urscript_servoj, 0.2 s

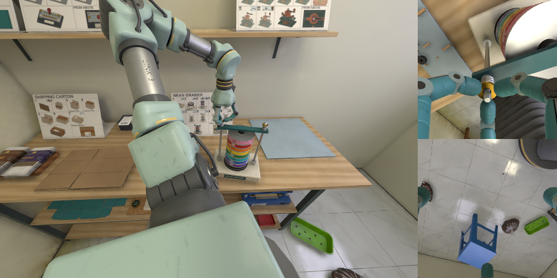R joints -46 85 76 115 -155 164 63, 281 -518 321, 0 0 -100, 42 91 0, 140, tips 0 -79 146, 67 39 146, -68 39 147. L joints 20 130 -40 113 -79 77 -44, 244 556 305, 0 0 -100, 96 -29 0, 18, tips 0 17 132, 15 -7 132, -15 -8 132. Torso joints 403. Base. Head 74 41. Camera 46 81 646, 21 73 -66, 96 -28 0
servoj([-0.8082, 1.4845, 1.3315, 2.0010, -2.7067, 2.8710, 1.0920]) # right
rq_move(4) # right
set_thumb([0.000, -0.079, 0.146]) # right
set_index([0.067, 0.039, 0.146]) # right
set_middle([-0.068, 0.039, 0.147]) # right
servoj([0.3493, 2.2740, -0.6958, 1.9707, -1.3845, 1.3421, -0.7700]) # left
rq_move(223) # left
set_thumb([0.000, 0.017, 0.132]) # left
set_index([0.015, -0.007, 0.132]) # left
set_middle([-0.015, -0.008, 0.132]) # left
set_torso([0.403])
set_base([0.000, 0.000, 0.0000])
set_head([1.2854, 0.7140])

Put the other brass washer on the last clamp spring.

rq_move(5) # right
set_thumb([0.000, -0.079, 0.147]) # right
servoj([0.3487, 2.2750, -0.6941, 1.9709, -1.3836, 1.3434, -0.7700]) # left
rq_move(251) # left
set_thumb([0.000, 0.015, 0.131]) # left
set_index([0.014, -0.007, 0.132]) # left
set_middle([-0.013, -0.007, 0.132]) # left
set_base([0.000, 0.000, -0.0002])
set_head([1.2826, 0.7140])
